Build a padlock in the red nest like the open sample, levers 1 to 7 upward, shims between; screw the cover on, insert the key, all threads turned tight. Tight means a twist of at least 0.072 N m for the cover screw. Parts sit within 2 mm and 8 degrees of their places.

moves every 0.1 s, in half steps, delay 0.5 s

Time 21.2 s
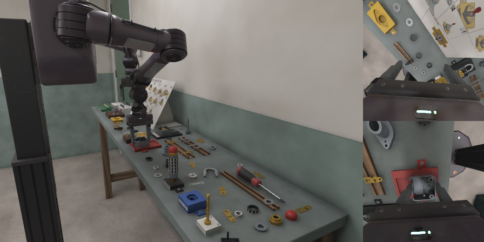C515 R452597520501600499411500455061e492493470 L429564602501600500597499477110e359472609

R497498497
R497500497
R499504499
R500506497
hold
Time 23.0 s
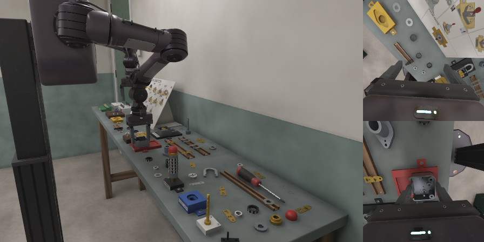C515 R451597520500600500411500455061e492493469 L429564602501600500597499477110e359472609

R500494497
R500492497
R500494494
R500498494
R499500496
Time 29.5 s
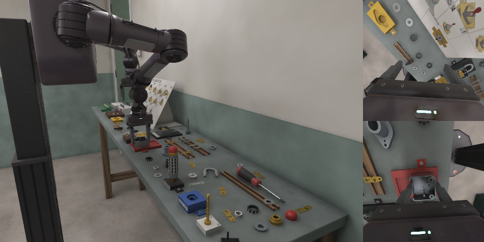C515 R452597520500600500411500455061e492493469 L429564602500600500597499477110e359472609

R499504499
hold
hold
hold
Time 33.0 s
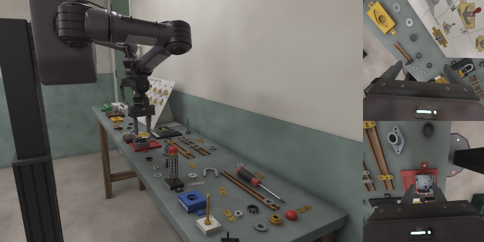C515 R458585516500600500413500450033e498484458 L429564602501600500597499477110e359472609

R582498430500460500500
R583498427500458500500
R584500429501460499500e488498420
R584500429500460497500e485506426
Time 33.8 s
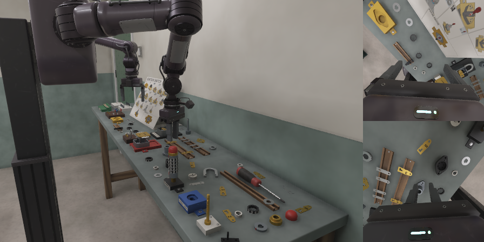C515 R492584487499600500448500415028e501474424 L429564602501600500597499477110e359472609

R559520449500478500500e495516486
R538536467499484499500e504516504
R517544483499490499500
R504536496
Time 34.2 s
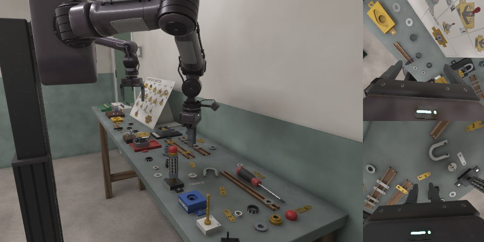C515 R513584469500600500478500403028e496476406 L429564601501600500597499477110e359472609

R499524499
R497510500501500499500
hold
R497498497
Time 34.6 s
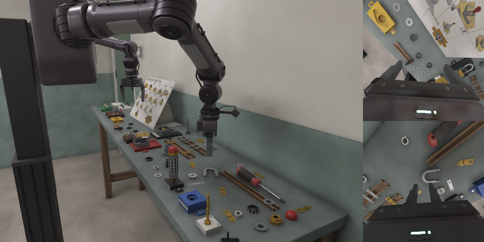C515 R525590459500600500493500400028e495479405 L429564601500600500597500477110e359472609

hold
R499500499
R499512501
R499526501e504528513
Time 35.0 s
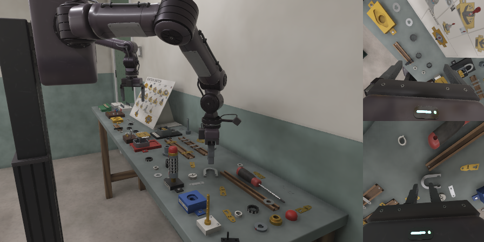C515 R525595459500600500494500400028e496481406 L429564602501600500597499477110e359472609

R497532500e504532513
R497532497
R499522499
R499510499
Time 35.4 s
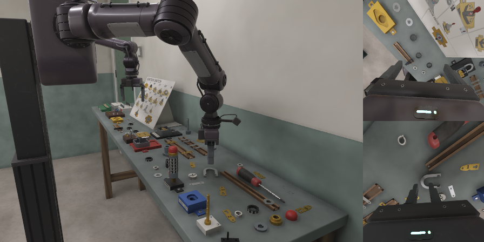C515 R525595459500600500494500400028e496482406 L429564601501600500597499477110e359472609

R497504500
hold
hold
hold
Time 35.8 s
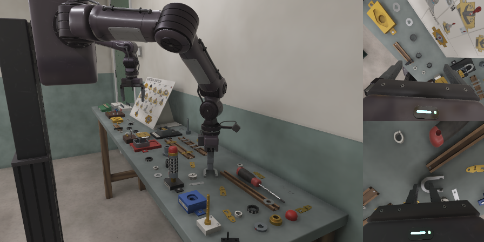C515 R525601459500600500494500400028e496486407 L429564602500600500597500477110e359472609

hold
hold
hold
R497498500
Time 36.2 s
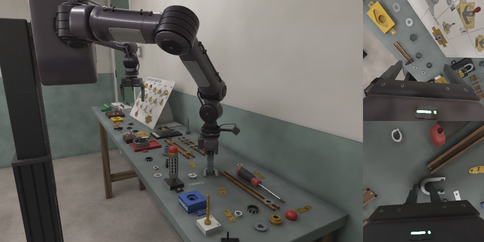C515 R525603460500600500494500400028e496487408 L429564602501600500597499477110e359472609

hold
hold
hold
R499500499500500500472
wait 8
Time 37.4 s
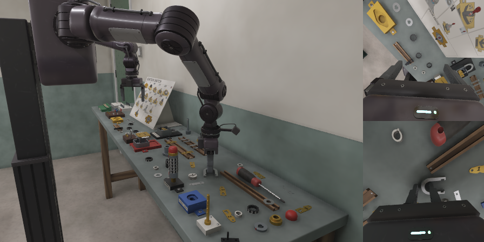C515 R525603460500600500494500400015e496487408 L429564602501600500597499477110e359472609

hold
R499480499
R497458500
R491442508500502500500
R480438519500504500500
R464452537500510500500
R449474557499518501500
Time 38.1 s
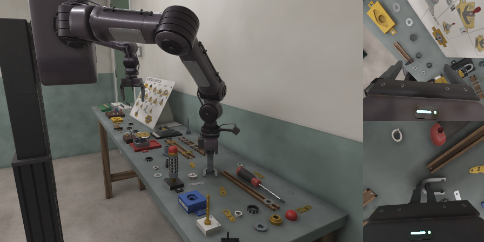C515 R525603460500600500494500400013e496487408 L429564602501600500597499477110e359472609

R437490573499526501500
R430496580500534500500e520510561
R426498582500538500500
R427498580500542500500
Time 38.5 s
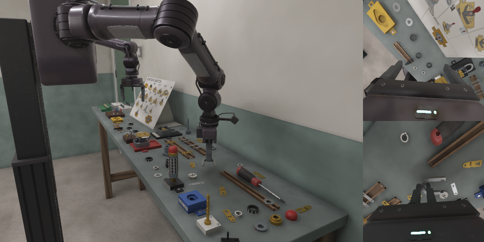C515 R523592462500600501492501400013e495482405 L429564601500600500597500477110e359472609

R429498579500544500500
R429498579500544500500
R430500580501544501500
R430500580501542501500e498520585
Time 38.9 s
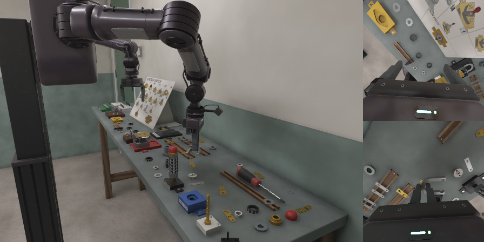C515 R510589477500600500473500404013e498483413 L429564602500600500597499477110e359472609

R429498579500542500500
R429498579500540500500e486512593
R433498575500534500500e482500591
R440498568501528499500e477506583
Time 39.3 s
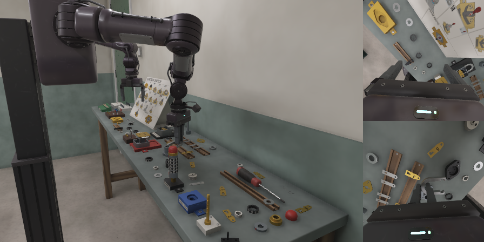C515 R494589496500600500444500417013e501489429 L429564602501600500597499477110e359472609

R450504555501522499500e476514564
R462508539501514501500e478516549
R478512521501508501500
R491514505
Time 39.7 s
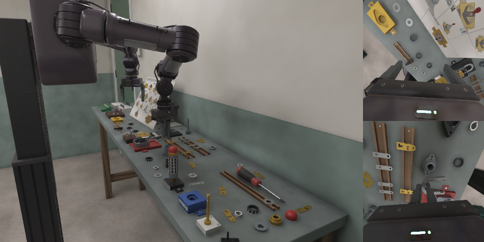C515 R479589514500600500421500439013e499493449 L429564602500600500597499477110e359472609

R499508499
hold
hold
hold
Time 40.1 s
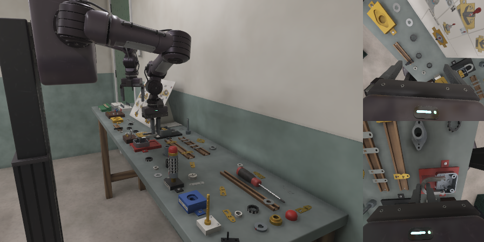C515 R468590527500600500411500453013e494495463 L429564602501600500597499477110e359472609

hold
hold
hold
hold
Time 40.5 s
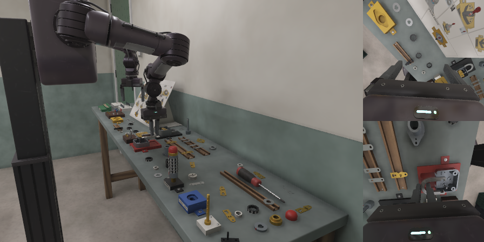C515 R467592528500600501411500455013e493496465 L429564602501600500597499477110e359472609

hold
hold
R500510497499498499500
R501520499
R501518499500498500500
R500510497
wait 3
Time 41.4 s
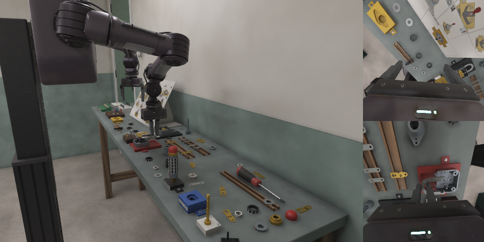C515 R467594528500600500411500454013e493497466 L429564602501600500597499477110e359472609

R500500497
R500496497
R499494496
R499494496
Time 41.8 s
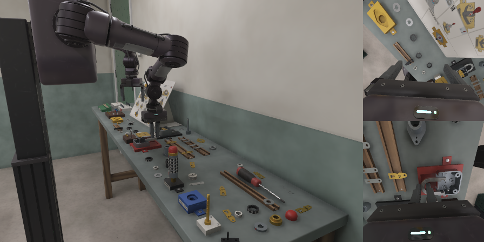C515 R467595529499600500412499453013e493498466 L429564602501600500597499477110e359472609

hold
R500500497
R500504497
R500508497
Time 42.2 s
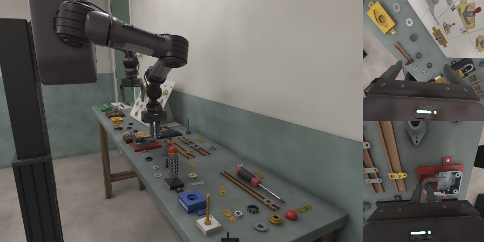C515 R467595529500600500411500453013e493498465 L429564602500600500597499477110e359472609

hold
hold
R497498497
hold
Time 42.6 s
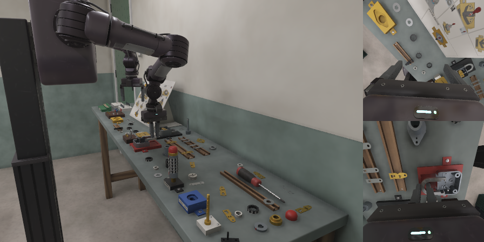C515 R467595528500600500411500453013e493498465 L429564602501600500597499477110e359472609

hold
hold
R500510497
R499522499
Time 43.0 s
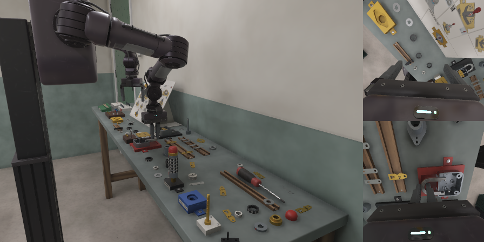C515 R467596528500600500412500453013e493498465 L429564602501600500597499477110e359472609

R499520499
R499512499
R499504496
R497504497
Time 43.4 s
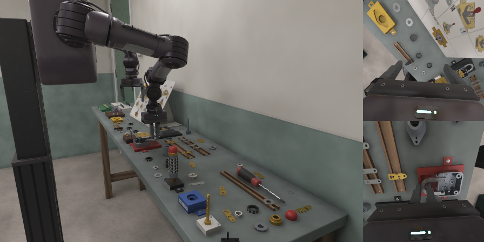C515 R467596528500600500411500453013e493498465 L429564602501600500597499477110e359472609

hold
hold
R500502497
hold
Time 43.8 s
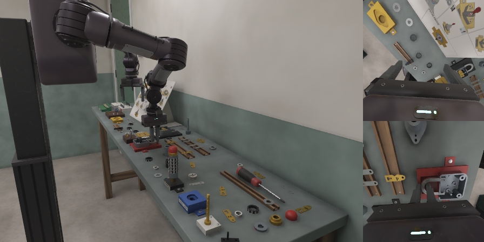C515 R467600529501600500412501453013e492500466 L429564602501600500597499477110e359472609

R501502499
R501504499
R500504497
R499504496
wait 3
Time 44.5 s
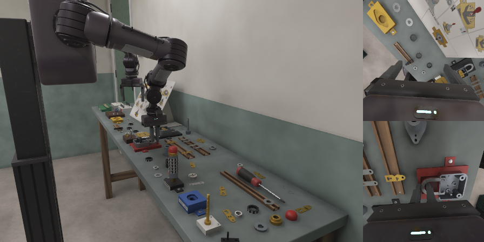C515 R467600529500600500412500453013e492500466 L429564602501600500597499477110e359472609

R500498497
hold
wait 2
R497498497501500499510
R497498497500500500508
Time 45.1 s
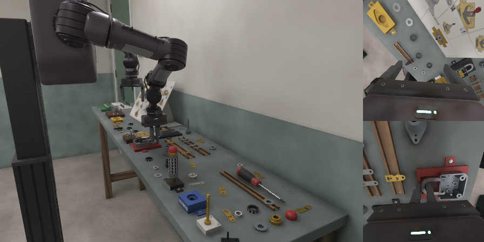C515 R467600529501600500412501453013e492500466 L429564602501600500597499477110e359472609

R499498499500500500500
hold
hold
hold
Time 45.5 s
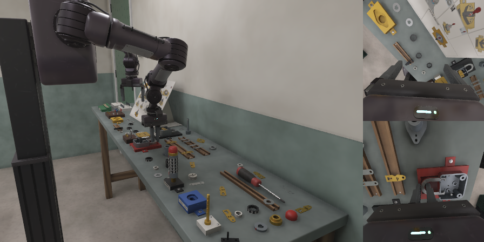C515 R467600529500600500411500453013e492500466 L429564602501600500597499477110e359472609

hold
hold
R499500496
hold
